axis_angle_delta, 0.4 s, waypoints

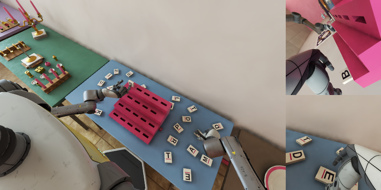R 556 -365 37, 9 22 -97, 94 -35 1, 35, tips 13 15 134, 16 86 135, 7 47 80, -11 43 72. L 502 194 197, 99 -7 9, 8 99 -9, 36, tips 13 -15 134, 16 -86 135, 7 -47 77, -11 -43 69. Base. Camera 153 -206 852, 44 33 -83, 58 -81 -2

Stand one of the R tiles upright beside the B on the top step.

right position: 0.1 0.1 0.0; rotation: -0.92 0.39 0.01 0.1; gripper: 3.6; thumb: 0.0 0.0 0.0; index: 0.0 0.0 0.0; middle: 0.0 0.0 0.0; ring: 0.0 0.0 0.0
left position: 2.8 7.5 2.3; rotation: 0.00 0.53 -0.85 18.5; gripper: 3.6; thumb: 0.0 0.0 0.0; index: 0.0 0.0 0.0; middle: 0.0 0.0 0.3; ring: 0.0 0.0 0.3
